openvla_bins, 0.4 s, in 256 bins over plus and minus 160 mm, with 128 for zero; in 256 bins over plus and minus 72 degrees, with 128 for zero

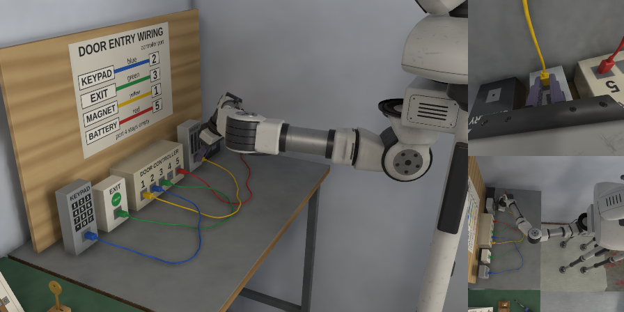R -111 1 1596, -44 72 54, -46 34 -82, 15. Base. Camera 692, 0 -92 -40

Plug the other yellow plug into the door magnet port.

128 128 127 128 128 128 0 128 128 128
